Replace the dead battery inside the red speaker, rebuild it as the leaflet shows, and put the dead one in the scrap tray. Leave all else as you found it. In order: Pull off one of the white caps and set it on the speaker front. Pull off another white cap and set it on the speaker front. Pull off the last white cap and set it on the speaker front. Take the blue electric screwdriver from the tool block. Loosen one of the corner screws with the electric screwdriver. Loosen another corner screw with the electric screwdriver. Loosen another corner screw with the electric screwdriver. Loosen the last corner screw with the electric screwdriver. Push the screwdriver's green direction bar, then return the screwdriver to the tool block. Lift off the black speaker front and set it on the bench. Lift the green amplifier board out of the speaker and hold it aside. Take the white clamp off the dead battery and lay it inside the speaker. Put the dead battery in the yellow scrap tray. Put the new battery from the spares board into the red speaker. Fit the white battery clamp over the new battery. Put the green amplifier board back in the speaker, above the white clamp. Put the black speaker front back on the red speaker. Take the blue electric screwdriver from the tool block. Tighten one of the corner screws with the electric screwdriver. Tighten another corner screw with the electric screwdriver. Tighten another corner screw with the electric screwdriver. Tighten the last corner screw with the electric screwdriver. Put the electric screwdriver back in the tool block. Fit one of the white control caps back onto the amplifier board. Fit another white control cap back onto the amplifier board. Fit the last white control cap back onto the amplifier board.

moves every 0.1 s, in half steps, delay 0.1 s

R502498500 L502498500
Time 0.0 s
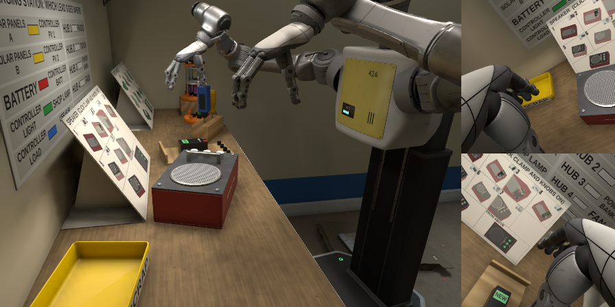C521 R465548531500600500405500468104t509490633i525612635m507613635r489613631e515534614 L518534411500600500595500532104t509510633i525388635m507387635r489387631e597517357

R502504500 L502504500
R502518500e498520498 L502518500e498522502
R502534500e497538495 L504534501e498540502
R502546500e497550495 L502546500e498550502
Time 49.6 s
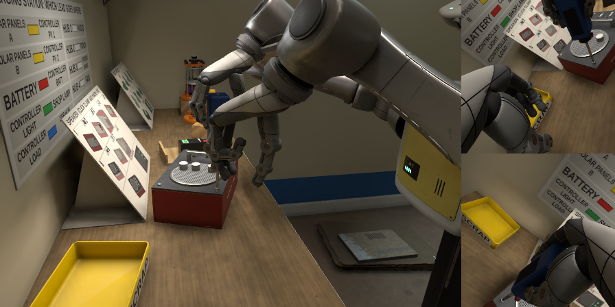C521 R494546416498600500403498477036t515526634i524577635m507578635r488577631e528526507 L504552362499600500585501447034t514474634i526424635m507424635r489456571e568537280

R500520504t505544481
Rt505544481
R500520502t505544481
Rt505544481
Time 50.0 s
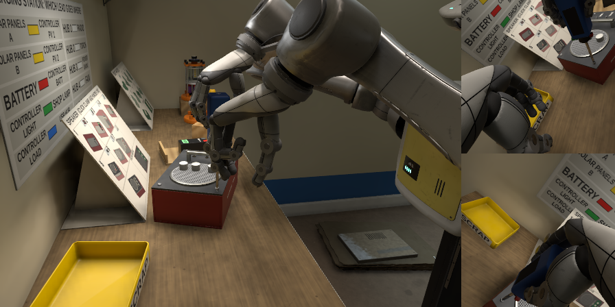C521 R494546416498600500403498477036t515526634i524577635m507578635r488577631e528526507 L504552362499600500585501447034t514474634i526424635m507424635r489456571e568537280

Rt505544481
Rt505544481
Rt505544481
Rt505544481
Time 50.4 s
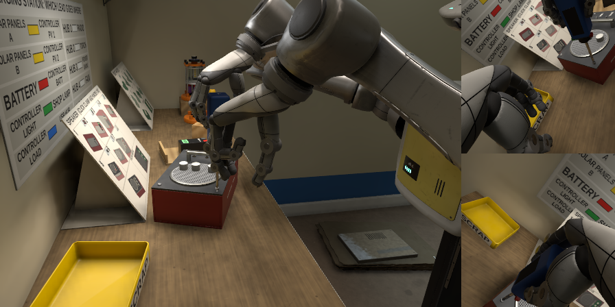C521 R494546416498600500403498477036t515526634i524577635m507578635r488577631e528526507 L504552362499600500585501447034t514474634i526424635m507424635r489456571e568537280

Rt505544481
Rt505544481
Rt505544481
Rt505544481
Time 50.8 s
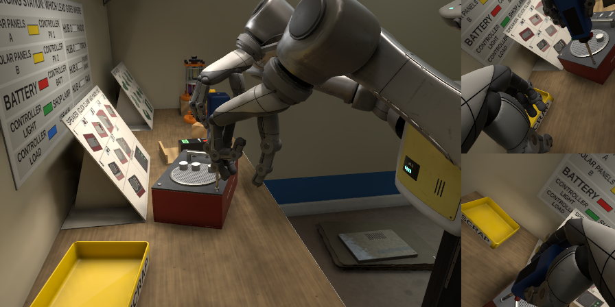C521 R494546416498600500403498477036t515526634i524577635m507578635r488577631e528526507 L504552362499600500585501447034t514474634i526424635m507424635r489456571e568537280

Rt505544481
Rt505544481
Rt505544481
Rt505544481
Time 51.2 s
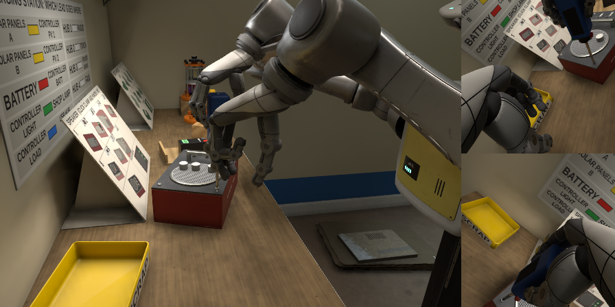C521 R494546416498600500403498477036t515526634i524577635m507578635r488577631e528526507 L504552362499600500585501447034t514474634i526424635m507424635r489456571e568537280

Rt505544481
Rt505544481
Rt505544481
Rt505544481
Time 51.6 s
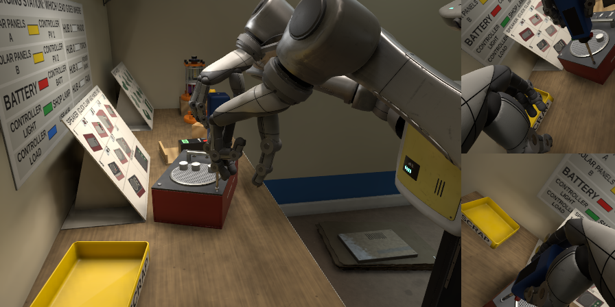C521 R494546416498600500403498477036t515526634i524577635m507578635r488577631e528526507 L504552362499600500585501447034t514474634i526424635m507424635r489456571e568537280

R500516504t505544481
R500508504t505544481
R496496504t505544481
R490478505t505544481
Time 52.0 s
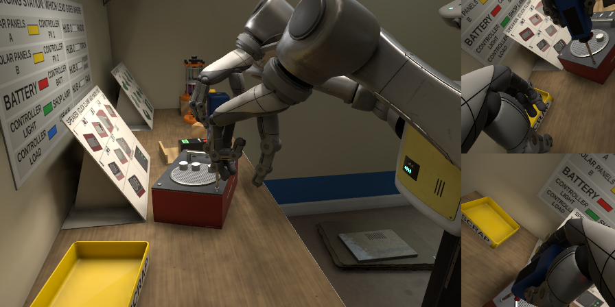C521 R494546416498600500403498477036t515526634i524577635m507578635r488577631e528526507 L504552362499600500585500447034t514474634i526424635m507424635r489456571e568537280

R472470506t505544481
R443476513t505544481r501493498
R419488516t505544481
R407496519t505544481
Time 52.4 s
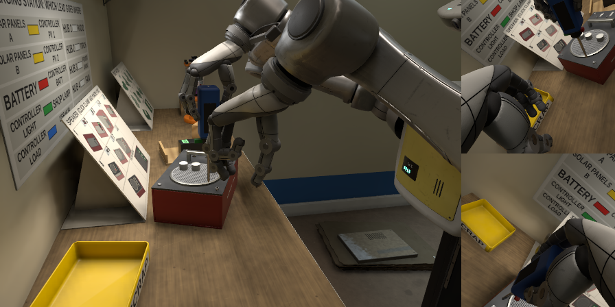C521 R484542418499600500403499477036t515526634i524577635m507578635r488577631e528525505 L504552362499600500585501447034t514474634i526424635m507424635r489456571e568537280

R405496520t505544481
R409494519t505544481e492502479
R427500516t505544481e495504484
R455514512t505544481
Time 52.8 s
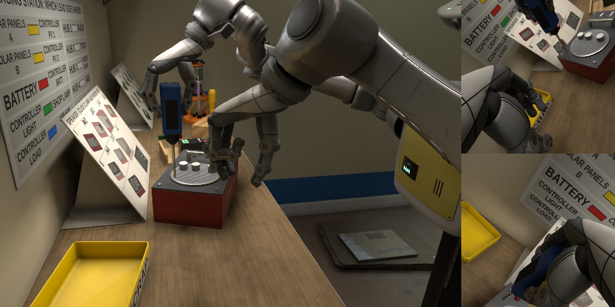C521 R462542422500600500403500477036t515526634i524577635m507578635r488577631e526525502 L503552362499600500585500447034t514474634i526424635m507424635r489456571e568537280

R478520506t505544481
Rt505544481
R500500502t505544481
Rt505544481
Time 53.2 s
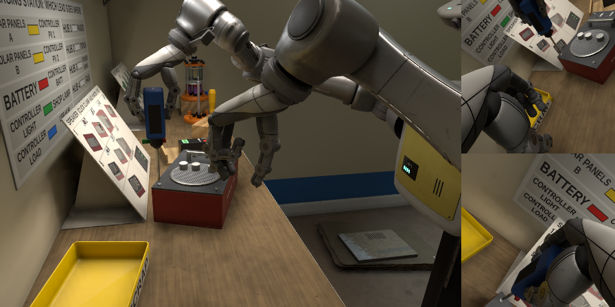C521 R459545422499600500403499477036t515526634i524577635m507578635r488577631e526527501 L503552362499600500585500447034t514474634i526424635m507424635r489456571e568537280

Rt506544481
Rt506544481
Rt506544481
R504496504t506544481
Rt506544481
Rt506544481
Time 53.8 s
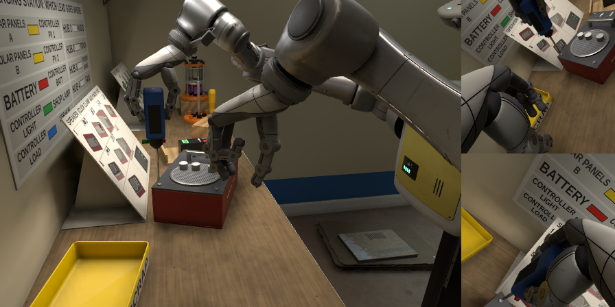C521 R459545423499600500403499477036t515526634i524577635m507578635r488577631e526527502 L503552362499600500585500447034t514474634i526424635m507424635r489456571e568537280

Rt506544481
Rt506544481
R502498502t506544481
R504504502t506544481
R504512504498502500500t506544481
R502516504t506544481
R502516504t506544481
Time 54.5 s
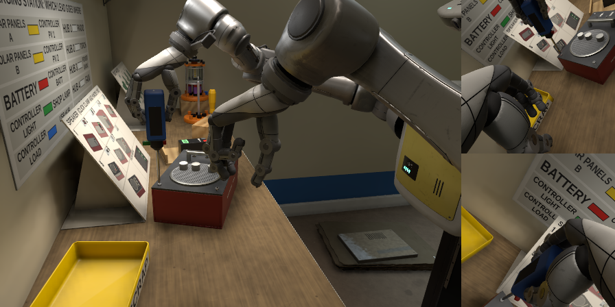C521 R459547423498600499402498478036t515526634i524577635m507578635r488577631e526529503 L503552362499600500585500447034t514474634i526424635m507424635r489456571e568537280

R502518502t506544481
R500520502t506544481r500494499
Rt506544481
Rt506544481
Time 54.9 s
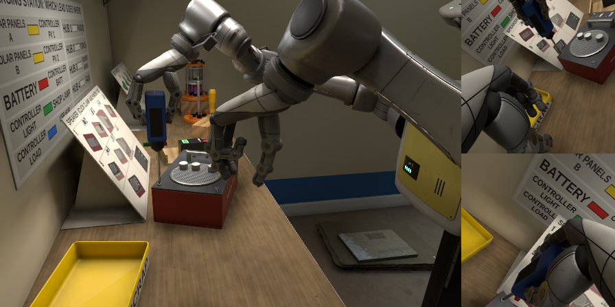C521 R459547423498600499402497478036t515526634i524577635m507578635r488577631e526530503 L504552362499600500585501447034t514474634i526424635m507424635r489456571e568537280

R500520502t505544481
Rt505544481
Rt505544481
Rt505544481
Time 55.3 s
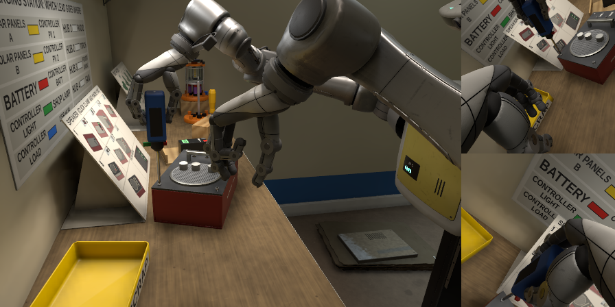C521 R459547423498600499402497478036t515526634i524577635m507578635r488577631e526529503 L504552362499600500585501447034t514474634i526424635m507424635r489456571e568537280

Rt505544481
Rt505544481
Rt505544481
Rt505544481
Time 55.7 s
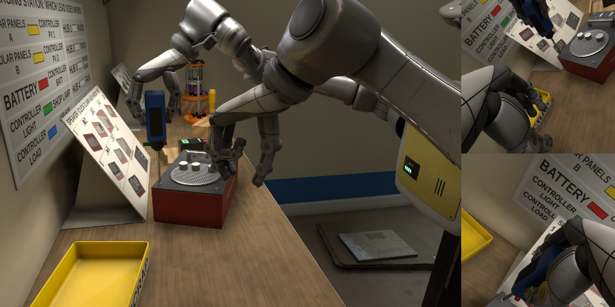C521 R459547423498600499402497478036t515526634i524577635m507578635r488577631e526529502 L504552362499600500585501447034t514474634i526424635m507424635r489456571e568537280

Rt505544481
Rt505544481
Rt505544481
Rt505544481
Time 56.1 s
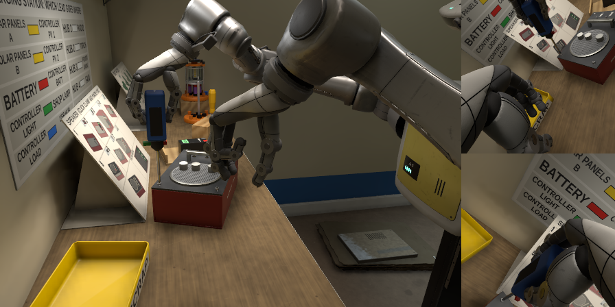C521 R460547423498600499402497478036t515526634i524577635m507578635r488577631e526529502 L504552362499600500585501447034t514474634i526424635m507424635r489456571e568537280

Rt505544481
Rt505544481
Rt505544481
R500522502t505544481
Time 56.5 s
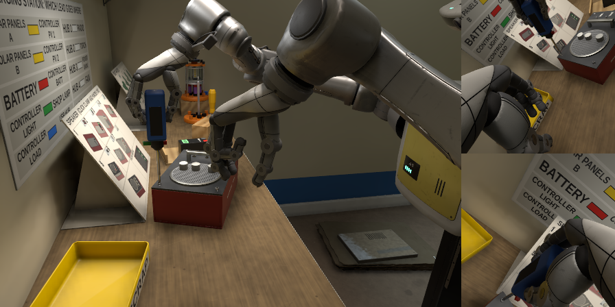C521 R460546423497600499402497478036t515526634i524577635m507578635r488577631e526529502 L504552362499600500585501447034t514474634i526424635m507424635r489456571e568537280

Rt505544481
Rt505544481
R500522504t505544481
Rt505544481
